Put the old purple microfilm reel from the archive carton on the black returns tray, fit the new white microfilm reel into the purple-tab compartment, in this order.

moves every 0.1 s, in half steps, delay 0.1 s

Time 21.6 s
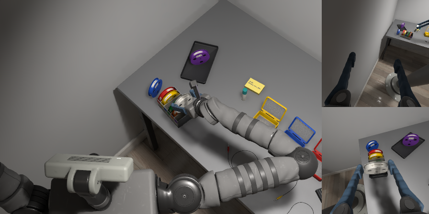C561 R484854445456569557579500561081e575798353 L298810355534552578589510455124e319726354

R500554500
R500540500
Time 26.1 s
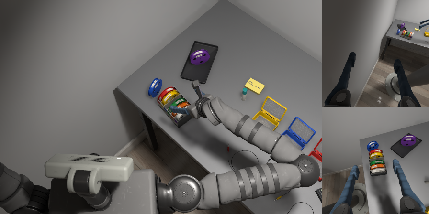C561 R486848441456569557579500561110e576800348 L298810355534552578589510455124e319726354

hold
hold
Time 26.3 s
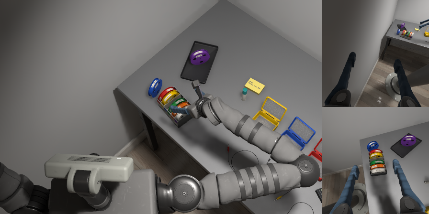C561 R486848441456569557579500561110e576800348 L298810355534552578589510455124e319726354

hold
hold
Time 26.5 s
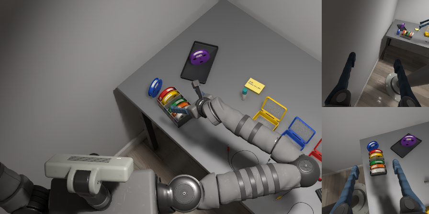C561 R486848441456569557579500561110e576800348 L298810355534552578589510455124e319726354

hold
hold
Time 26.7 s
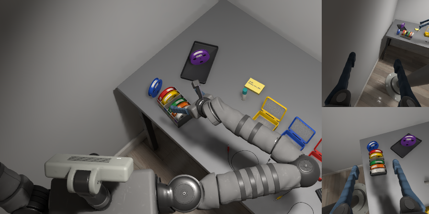C561 R486848441456569557579500561110e576800348 L298810355534552578589510455124e319726354

hold
